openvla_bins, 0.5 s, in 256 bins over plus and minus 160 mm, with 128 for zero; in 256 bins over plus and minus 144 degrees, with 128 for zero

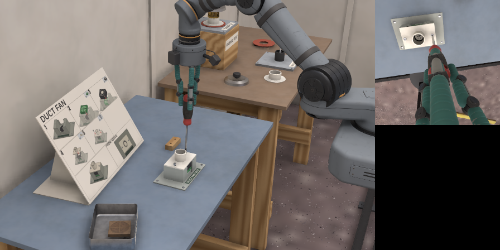R 2 -70 1759, -2 89 46, -21 -45 87, 31. Base. Camera 1792, 2 -89 -45

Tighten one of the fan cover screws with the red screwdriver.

126 130 125 127 178 154 0 128 128 128
